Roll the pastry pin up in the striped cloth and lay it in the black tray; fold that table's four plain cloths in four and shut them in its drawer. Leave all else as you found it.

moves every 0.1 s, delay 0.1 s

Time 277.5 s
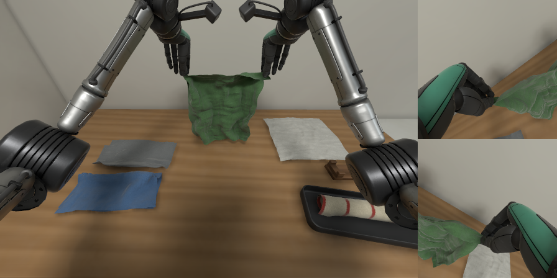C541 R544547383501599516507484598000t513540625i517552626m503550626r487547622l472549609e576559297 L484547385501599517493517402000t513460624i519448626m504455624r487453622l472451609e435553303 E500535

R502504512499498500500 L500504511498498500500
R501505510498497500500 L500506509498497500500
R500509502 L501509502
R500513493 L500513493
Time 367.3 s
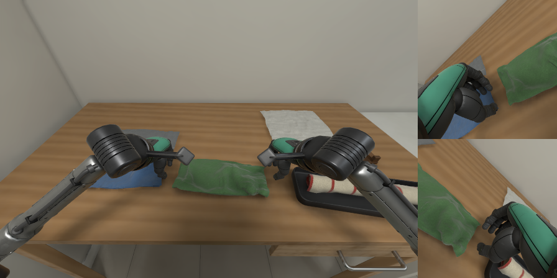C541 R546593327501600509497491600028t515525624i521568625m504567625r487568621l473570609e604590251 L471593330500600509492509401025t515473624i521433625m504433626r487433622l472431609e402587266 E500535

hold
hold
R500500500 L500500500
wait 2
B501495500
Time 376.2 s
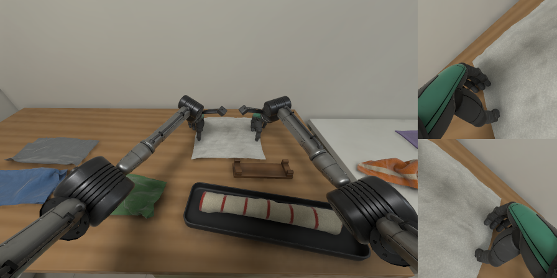C541 R553618397500600500503500600050t515514624i521579625m504579625r487580622l473582609e573577290 L492618398500600501497501400048t515485624i521421625m504421626r487420622l472418610e451570298 E500535

R500505500499500500500
Rm500501501 Lt501503500
hold
hold
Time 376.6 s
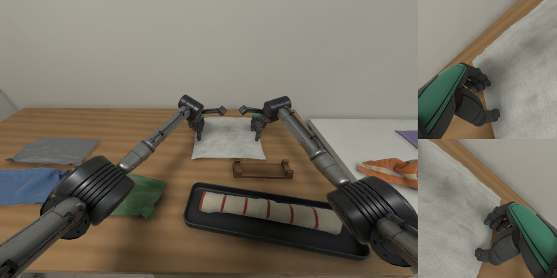C541 R553618396500600500503500600050t515514625i521580625m504579626r487580622l473582609e573577290 L492618398500600501497501400049t515485624i521421625m504421625r487420622l472418610e451570298 E500535

hold
R500505500500500500500 Lm500499500
L500505501499500500500t501504501
Rt501500500m500502500
Lt501504500m500499500
hold
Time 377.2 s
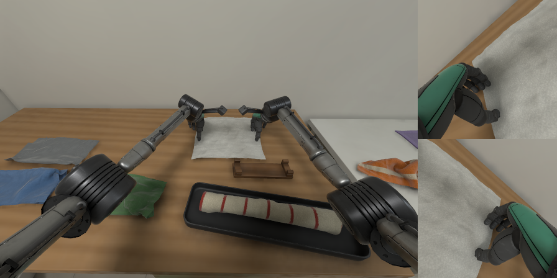C541 R553618396500600500503500600050t515514625i521580625m504580625r487579622l473582609e573577290 L492618398500600500497500400050t515486624i521421625m504421625r487420622l472418610e452569298 E500535

Rt501500499
Li501499500
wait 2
Rt502501500 Lt502503500
R501505500500500500500 Li500498500
R501505500501500500500
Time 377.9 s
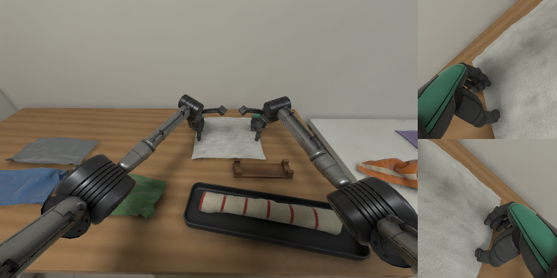C541 R553618396500600501503499600051t515514624i521580625m504580625r487579622l473582609e573577290 L492618398500600501497501400050t515486624i521421625m504421625r487420622l472418610e452570298 E500535

Rt501501501m500501500 Lm499499500
hold
Rt501500501m501500500
R500505500m500499500 Lt501502501
Lm500499501
hold
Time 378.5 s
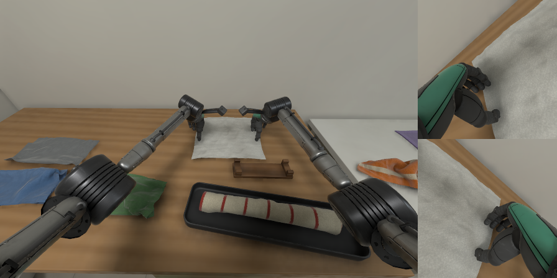C541 R553618396500600501503499600050t515515624i521580625m504580625r487580622l473582609e574578290 L492618398500600501497501400050t515486625i521420625m503421625r487420622l472418610e452570298 E500535

hold
Rt501503500i500497500m500497500r500497500l500496500 Lt500498500i500503500m501503500r500504500l501502500
Rt500509500i500491500m500491500r500491500l500491500 Lt500492500i500509500m501509500r500509500l501508500
Rt500512500i500488500m500488500r500488500l500488500 Lt500488500i500512500m500512500r500512500l500510500
R501505501t500512500i500489500m500489500r500489500l500493500 Lt500488500i500512500m500511500r500510500l500510500
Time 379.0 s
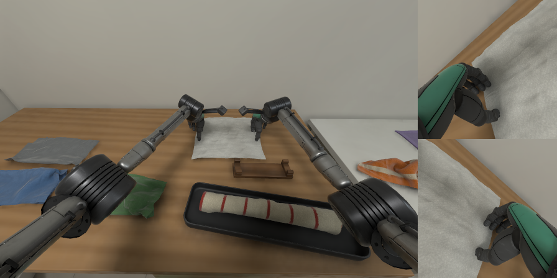C541 R552618396500600501503499600037t514520625i521572625m504572625r487571622l472573609e574578290 L492618398500600500497500400039t515482625i521428625m504428625r487429622l473425610e452570298 E500535

Rt501506500i500495500m500495500r500495500l500495500 Lt500489500i500505500m500505500l500503500
Rt501504500i500497500m500497500r500497500l500497500 Lt501494499i500504500m500503500l500505500
Rt501501500i500499500m500499500r500497500l500496500 Lt501497499i500501500m500501500r500503500l500506500
R501504501t501509498i500496499m500497499r500494500l500494500 Lt501488497i500507499m500504499r500506500l500508500
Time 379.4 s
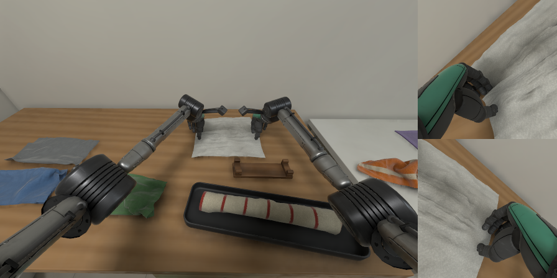C541 R553618396500600501503499600027t514524625i521565625m504566625r487565622l472567609e574578290 L492618398500600500497500400025t515474624i521434625m504435625r487435622l472432610e452570298 E500535

Rt501504500i500499500m500499500r500501500l501500500 Lt502482495i500510497m500505498
R501504501t501507499i500498500m500498500r500498500l500497500 L499505500t502481494i500511497m500505498l500503500
R501504501t501512497i500495499m500497499r500497500l500497500 Lt501490497i500506498r500503500l500503500
Rt500501500i500501500m500501500r500502500l500502500 L499504500t499513504i500491503m500495502r500495500l500495500
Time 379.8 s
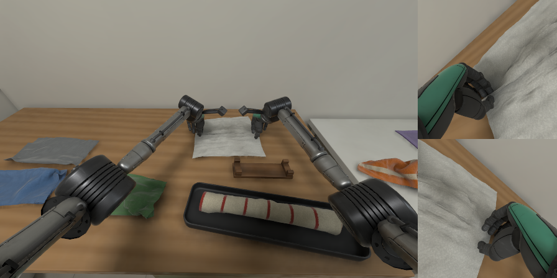C541 R553618396500600501503499600016t515532623i521562625m504563625r487562622l472563609e574578289 L492618398500600501497501400001t517458620i521443623m504440623r487440622l472438610e452570298 E500535

R500500501t500497501l500504500 L500500501500500500500t498516505i500489503m500493503
Rt499492502i500504501 Lt498515504i500488503
Rt500493502 Li500491502
Rt500495501 Lt500505501
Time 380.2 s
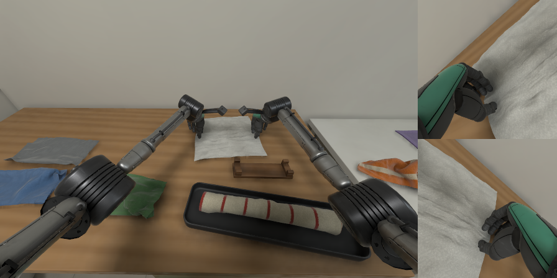C541 R553618396500600502503498600020t515530624i521565625m504565625r487565622l472567609e574578289 L492618398500600501497501400023t515472625i521433626m504434626r487435622l472433610e451570298 E500535

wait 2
Lt500501500i500499500
Rt500494500i500504500m500504500r500504500l500504500 Lt500505500i500495500m500496500r500496500l500496500
Rt500487500i500509500m500510500r500510500l500510500 Lt500512500i500488500m500489500r500490500l500490500
R500500500t500480499i500514500m500514500r500514500l500513500 L500501500t500519499i500481499m500482499r500488500l500487500
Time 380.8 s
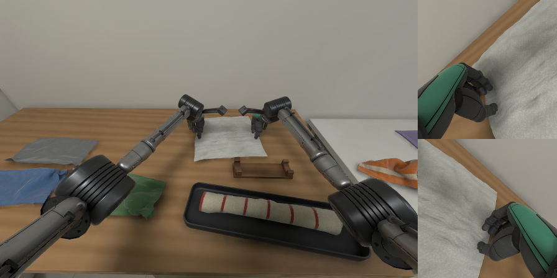C541 R553618396500600501503499600027t515525625i521567625m504567625r487568622l472569609e574578289 L492618398500600501497501400028t515475625i521431626m504432626r487433622l472430610e451570298 E500535

R500498500499499500500t500477499i500514500m500514500r500513500l501512500 L500500499499499500500t500523498i500478498m500479498r500487500l500486499
R500497501t500482498r500509500 L500498499t500521498i500483498m500483498r500490500
R499495501500498500500t500498500l500505500 L500496499500498500500t500514498i500496499
R499495500500498501500t500506501i500502500 L499495499t500497501i500506501m500503501
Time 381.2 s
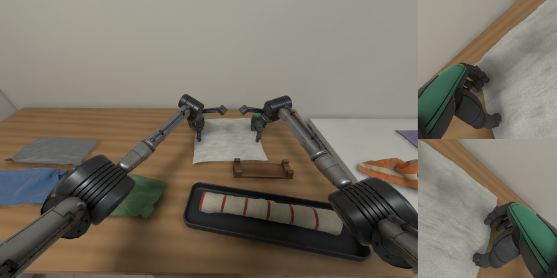C541 R553617396500600500502500600066t515501623i521582625m504583625r487583622l473583609e574577289 L492617397500600500498500400075t515498623i521408624m504409624r487417622l472415609e451570297 E500535

R499496501500498501500t500508501 L500496498500498500500t500491502i500508502m500508502
R499498503500498500500 L500498498500497500500t500490501i500506501
R497499503500497500500 L500499497500497500500
R497500503500497500500t500501500 L500500497500498500500t500498500
